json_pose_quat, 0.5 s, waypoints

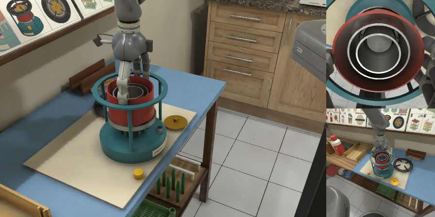R 504 -315 222, 3 -1 -100, -40 -92 0, 136, tips 0 -84 176, 30 69 178, 0 75 178, -30 68 178. Base. Camera 607 543 716, -19 -81 -56, -97 23 0
{"arm": {"position": [0.504, -0.315, 0.222], "rotation": [0.001, 0.979, -0.205, 0.015], "gripper": 0.136, "thumb": [0.000, -0.084, 0.176], "index": [0.030, 0.069, 0.178], "middle": [0.000, 0.075, 0.178], "ring": [-0.030, 0.068, 0.178]}, "base": [0.000, 0.000, 0.000]}

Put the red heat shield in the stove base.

{"arm": {"position": [0.504, -0.315, 0.210], "rotation": [0.002, 0.979, -0.205, 0.016], "gripper": 0.123, "thumb": [0.000, -0.081, 0.178], "index": [0.030, 0.070, 0.178], "middle": [0.000, 0.078, 0.178], "ring": [-0.030, 0.069, 0.178]}}
